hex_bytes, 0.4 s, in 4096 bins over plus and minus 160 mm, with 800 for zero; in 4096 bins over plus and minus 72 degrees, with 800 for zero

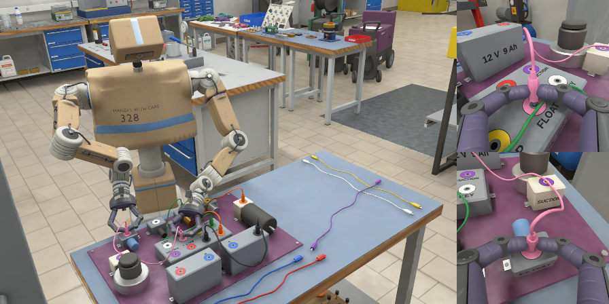R -387 856 1154, 23 50 -84, -96 -1 -27, 7, tips 0 -13 129, 0 11 131. L -192 847 1106, -24 23 -94, -97 0 25, 5, tips 0 12 129, 0 -10 131. Base. Camera 906, -2 44 90, 100 4 0

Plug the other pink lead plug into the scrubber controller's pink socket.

800800800800800800FFF8008008008008008007D88057CD800800800FFF800800800800800800800800800
